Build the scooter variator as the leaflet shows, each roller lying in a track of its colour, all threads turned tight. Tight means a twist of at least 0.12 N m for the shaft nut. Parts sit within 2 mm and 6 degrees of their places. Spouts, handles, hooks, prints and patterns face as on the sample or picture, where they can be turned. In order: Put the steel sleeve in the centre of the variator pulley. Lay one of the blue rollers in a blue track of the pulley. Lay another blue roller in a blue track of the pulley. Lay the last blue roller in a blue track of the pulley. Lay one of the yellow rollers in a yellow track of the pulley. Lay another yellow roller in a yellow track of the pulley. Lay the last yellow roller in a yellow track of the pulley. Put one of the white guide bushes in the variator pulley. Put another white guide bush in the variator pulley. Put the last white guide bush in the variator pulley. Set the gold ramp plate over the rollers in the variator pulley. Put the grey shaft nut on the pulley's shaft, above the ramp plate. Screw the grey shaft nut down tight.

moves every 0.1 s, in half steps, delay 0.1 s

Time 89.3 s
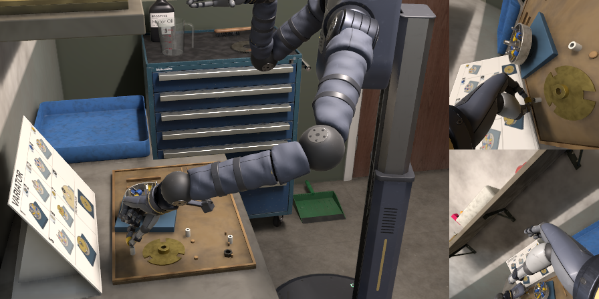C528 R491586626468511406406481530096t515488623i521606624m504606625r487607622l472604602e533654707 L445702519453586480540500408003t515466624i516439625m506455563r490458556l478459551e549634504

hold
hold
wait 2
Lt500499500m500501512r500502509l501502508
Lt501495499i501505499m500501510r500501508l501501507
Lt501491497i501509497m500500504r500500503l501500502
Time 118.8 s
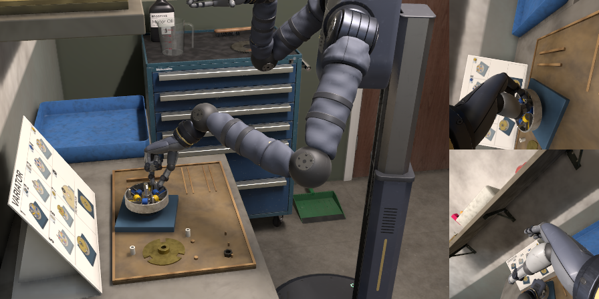C528 R491586626468511406406481530096t515488623i521606624m504606625r487607622l472604602e533654707 L455692568477589461589503455002t515466625i516442626m506455562r490458556l478458551e547656523

Lt500504500i499496500
Lt500504500i499496500
Lt500502500i499496500m500501503r500501502l500501502
Lm500501504r500501504l500501503
Lm500501508r500503505l501502506
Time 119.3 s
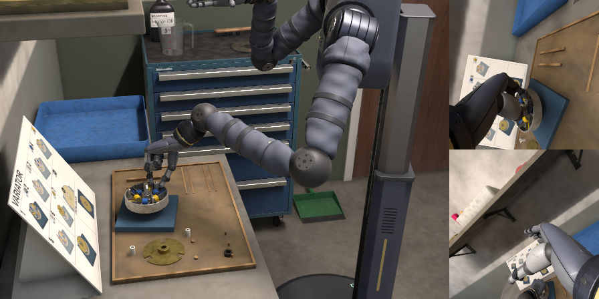C528 R491586626468511406406481530096t515488623i521606624m504606625r487607622l472604602e533654707 L455692568477589461589503455008t515470624i515437626m506456564r490458557l478459552e547656523

Lr500501506l501501504
L500498500m500500503l500500502
L500496500m500500502r500499503l500500502
L500486500m500500502r500500502
L500472500r500500502
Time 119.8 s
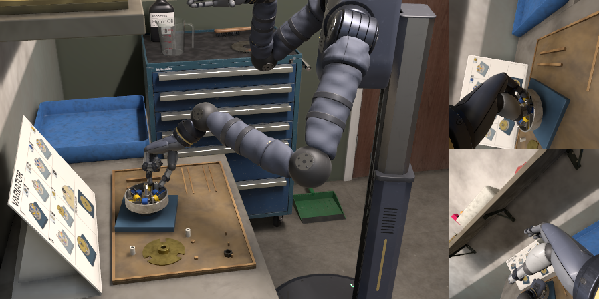C528 R491586626468511406406481530096t515488623i521606624m504606625r487607622l472604602e533654707 L455692568478589461589503455008t515470624i515436626m506457571r490460564l478460557e547656523

L498458489500502500500m500500502l501500501
L496448469500504500500m500500502l501500501
L490462441498506500500
L483498411496508499500l500501501
L479526392494510501500
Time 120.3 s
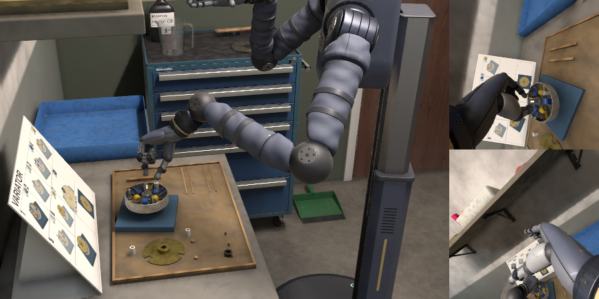C528 R491586626468511406406481530096t515488623i521606624m504606625r487607622l472604602e533654707 L453682558476589461588503452008t515470624i515436626m506457574r490460566l479460559e547650517

L478538385494512501500l500500501
L478540389494514501500
L480540396495512503500
L484542409496510501500
L486544426496506501500
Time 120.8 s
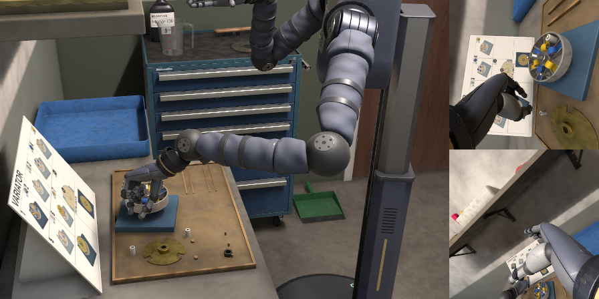C528 R491586626468511406406481530096t515488623i521606624m504606625r487607622l472604602e533654707 L447692528471587459582501443008t515470624i515436626m506457574r490460566l479461560e553638505

L490542449498504502500
L497538477
L499528496
L500516502
L500508502
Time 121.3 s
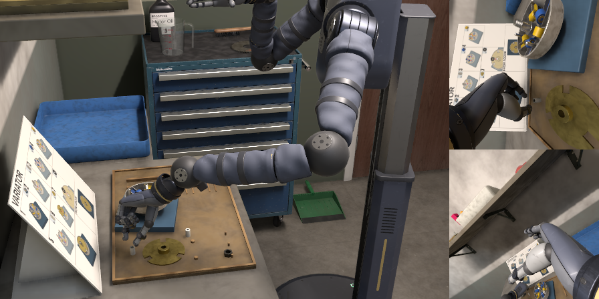C528 R491586626468511406406481530096t515488623i521606624m504606625r487607622l472604602e533654707 L445702519469586459580500440008t515470624i515436626m506457574r490460566l479461560e552638505

hold
hold
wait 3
L502504500t500502500i500498500
L502512500
L502520500
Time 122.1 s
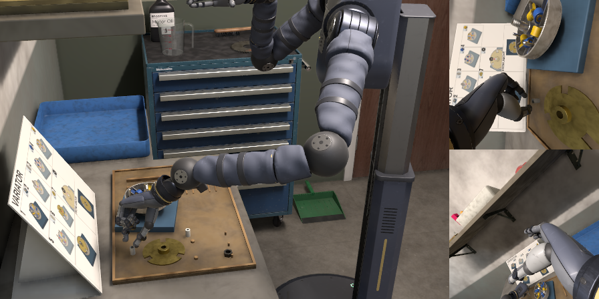C528 R491586626468511406406481530096t515488623i521606624m504606625r487607622l472604602e533654707 L445703519469586459580500440009t515470624i515436626m506457574r490460566l479461560e552638506

L502524500
L502518500
L502510500
hold
hold
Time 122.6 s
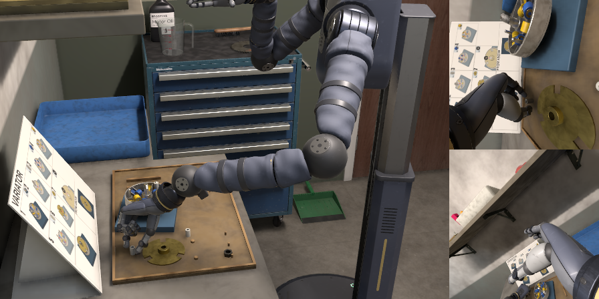C528 R491586626468511406406481530096t515488623i521606624m504606625r487607622l472604602e533654707 L445708519469586459580500440011t515472624i515435626m506457574r490460566l479461560e552640507

L500500500
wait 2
Lt500495500i500506500
Lt500494500i500507500
Li501507500
Lt500495500i501507500
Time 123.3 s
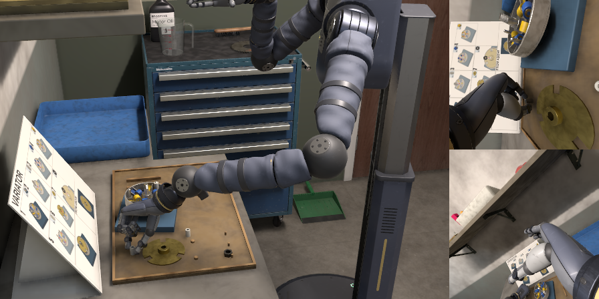C528 R491586626468511406406481530096t515488623i521606624m504606625r487607622l472604602e533654707 L445708519469586459580500440004t515467625i515440626m506457574r490460566l479461560e552641507

Lt500495500i501507500
Lt501498499i501505498
Lt501493497i501508496m500500498r500500498l500500498
Lt501491497i501509496m500500497r500500497l501500497
Lm500500497r500500497
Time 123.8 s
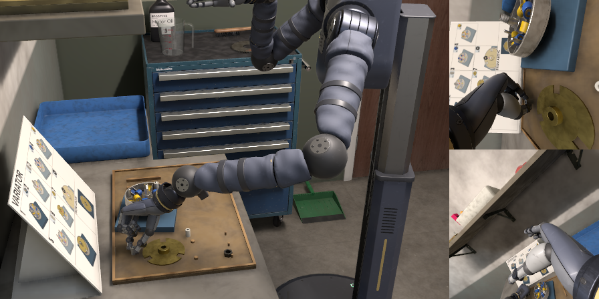C528 R491586626468511406406481530096t515488623i521606624m504606625r487607622l472604602e533654707 L445708519469586459580500440001t515466624i516444625m506457573r490460565l479461559e552641507

L502496500t500491497m500500497r500500497l501499497
L502492500m500500497r500500497
L500480500i502509497m500500497r500500497l500500498
L502468502500502500500t501492498m500500497r500500497l500500498
L503452507500506500500
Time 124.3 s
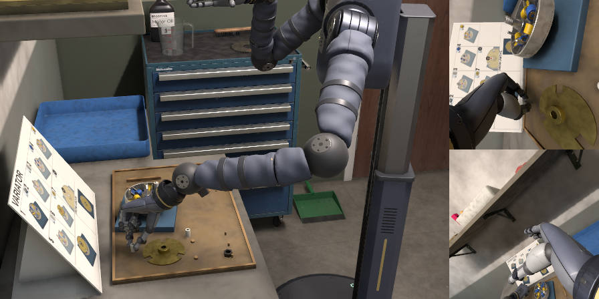C528 R491586626468511406406481530096t515488623i521606624m504606625r487607622l472604602e533654707 L445705519469586459580500440000t515465624i516443626m506456568r490460560l479460555e552640506

L505438513500512500500i501510497m500500497r500499497l500499498
L514436531500522500500
L520442551500532500500m500500497l500499498
L524452562500536500500
L525460568500538500500m500499498r500499499l500499499
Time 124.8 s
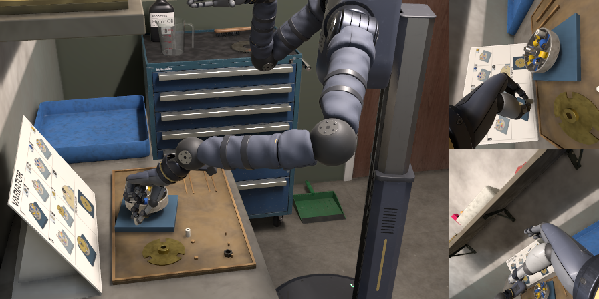C528 R491586626468511406406481530096t515488623i521606624m504606625r487607622l472604602e533654707 L448689528461585465567500426000t515466624i516444626m507456564r490459557l478459552e554628500

L523468568500536498500
L522474564500532498500
L521482559502526500500r499499499
L518490551502518500500
L512504533500510500500
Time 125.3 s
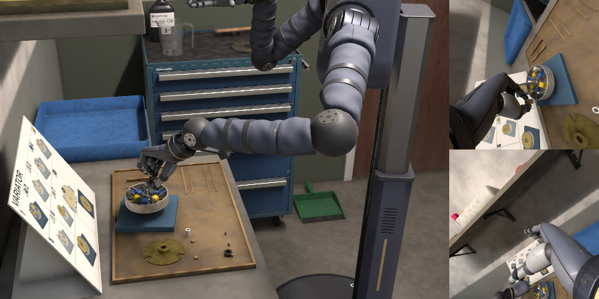C528 R491586626468511406406481530096t515488623i521606624m504606625r487607622l472604602e533654707 L454682546453586478542500409001t515466624i516444626m507455563r490458556l478458551e553622497

L505516515
L501516504
L500510500
hold
hold
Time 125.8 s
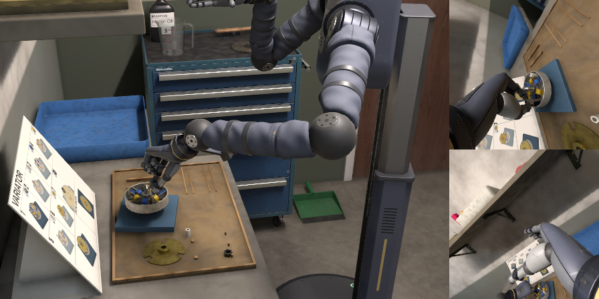C528 R491586626468511406406481530096t515488623i521606624m504606625r487607622l472604602e533654707 L455685549453586479540500408001t515466624i516444626m507455563r490457556l478458551e553624498

hold
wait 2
L498502500
L498506502502500500500
L499508504
L500510502502500500500
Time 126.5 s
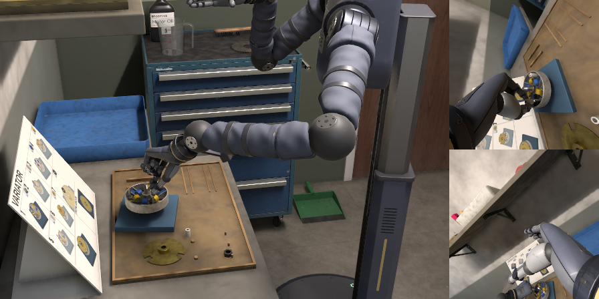C528 R491586626468511406406481530096t515488623i521606624m504606625r487607622l472604602e533654707 L455686549452586480540501408001t515466624i516444626m507455563r490457556l478458551e553625499

L500512500504500503500
L500512500504500503500
L502512498
L500510500502500502500
L500510500
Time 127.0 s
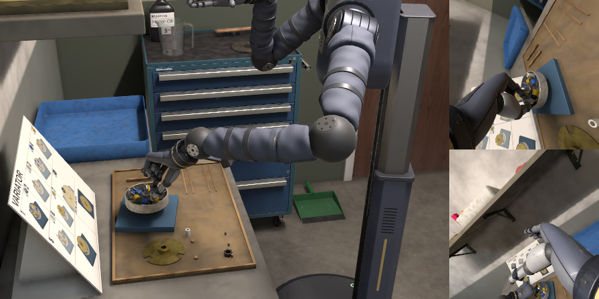C528 R491586626468511406406481530096t515488623i521606624m504606625r487607622l472604602e533654707 L455689549451585482540503408001t515466624i516444626m507455563r490457556l478458551e553626499

L502512500502500500500
L502512502
L500510500
L500508500
hold
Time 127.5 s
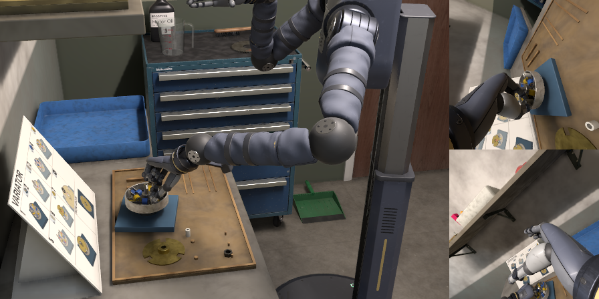C528 R491586626468511406406481530096t515488623i521606624m504606625r487607622l472604602e533654707 L455692549451585483540505408001t515466624i516444626m507455563r490457556l478458551e553627499

hold
hold
Lt500495499i501505499
Lt500499500i500501500
Lt500501500i500499500
Lt500503500i500498500
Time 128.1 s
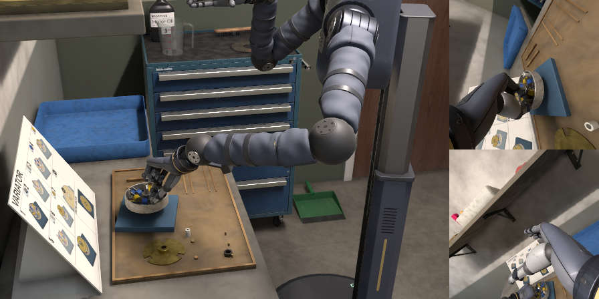C528 R491586626468511406406481530096t515488623i521606624m504606625r487607622l472604602e533654707 L455692549451585483540504408002t515466625i516443626m507455563r490457556l478458551e553628500

Lt500504499i499497499
Lt500505500i499493499m500500502r500501502l500501501
Lm500501505r500501504l501502503
Lt500500501i499496500m500501504r500502507l501502506
Lt500499500i500499500m500501507l500500504
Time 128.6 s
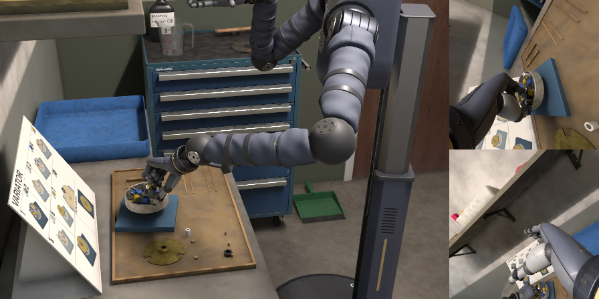C528 R491586626468511406406481530096t515488623i521606624m504606625r487607622l472604602e533654707 L455692549451585483540504408010t515472624i515436625m507456566r490459559l478460553e553628500

L500496500m500500504r500500504l500500502
L500488500m500499504r500500502l500500502
L500476500m500500502r500500502
L507468497500498498500m499500502r500500502
L521466488503494495500m499500502l501500501
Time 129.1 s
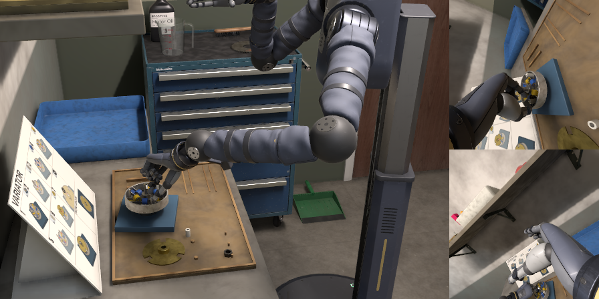C528 R491586626468511406406481530096t515488623i521606624m504606625r487607622l472604602e533654707 L455689549451585483540504408009t515470624i515436625m507456572r490460565l478460558e554626499

L539482477505488487500m500500502r500500501
L553514470506482481500
L556538466509480477500m500500501l500501501
L552546466511478478500
L547546469508480479500
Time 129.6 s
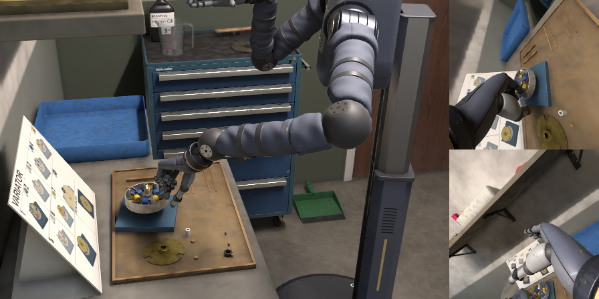C528 R491586626468511406406481530096t515488623i521606624m504606625r487607622l472604602e533654707 L468691542467593482553502415009t515470624i515436625m506457574r490460566l479461559e558616494

L542542476505484485500
L530536482504490491500
L518530489503496495500
L509522494
L504514499
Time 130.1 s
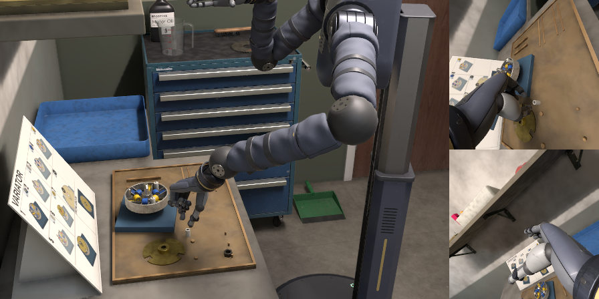C528 R491586626468511406406481530096t515488623i521606624m504606625r487607622l472604602e533654707 L477701537479596484562500422009t515470624i515436625m506457574r490460566l478461559e561613493

L500508500
hold
hold
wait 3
L500506502t500501500i500499500
L500512502
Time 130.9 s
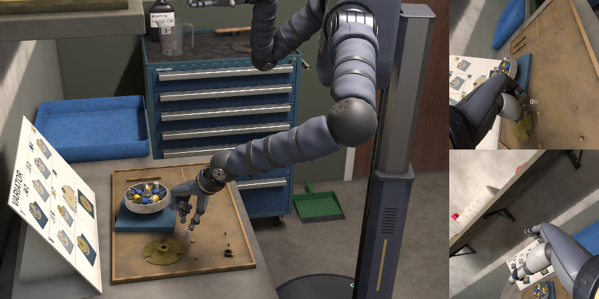C528 R491586626468511406406481530096t515488623i521606624m504606625r487607622l472604602e533654707 L477702536479596484562500421009t515470624i515436625m506457574r490460566l478461559e561614494

L502520500t500501500
L502524500
L502520502
L500510500
hold
